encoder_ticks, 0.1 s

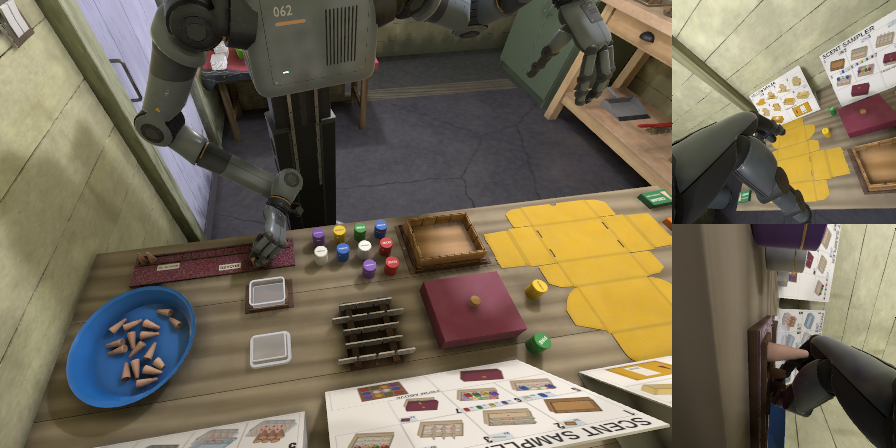R joints -15 38 -64 98 -71 -91 68, 305 -253 850, 27 -82 -51, 95 13 29, 2, tips 17 32 124, 24 58 125, 6 43 70, -13 40 63. L joints -25 60 57 126 -106 92 -167, 371 420 1226, 1 0 -100, -98 -17 -1, 96, tips 17 13 122, 29 -106 123, 6 -107 125, -18 -107 121. Torso joints 788. Base. Camera 796 -207 1551, -59 21 -78, 35 94 -1
1872,2484,1319,3162,1244,1010,2821,2,17,32,124,24,58,125,6,43,70,-13,40,63,1759,2728,2693,3485,837,3092,149,96,17,13,122,29,-106,123,6,-107,125,-18,-107,121,788,0,0,2048

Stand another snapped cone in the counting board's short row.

1873,2483,1318,3157,1243,1012,2829,0,17,35,124,25,55,124,6,43,71,-13,40,63,1760,2729,2692,3485,837,3092,149,96,17,13,122,29,-106,123,6,-107,125,-18,-107,121,788,0,0,2048
